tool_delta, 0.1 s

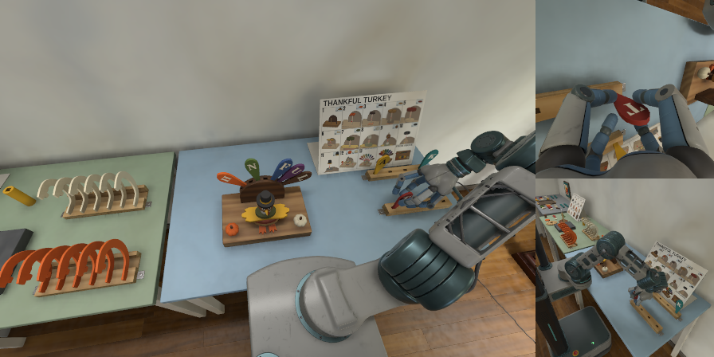R 471 650 389, -50 86 -7, -70 -36 62, 42, tips 0 -31 157, 31 0 157, 0 31 157, -31 0 158. Base. Head -7 54. Camera 742, 0 81 59, 100 0 0

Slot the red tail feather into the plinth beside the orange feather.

R499499501493506500500t500500500i500500500m500500500r500500500 B500500500
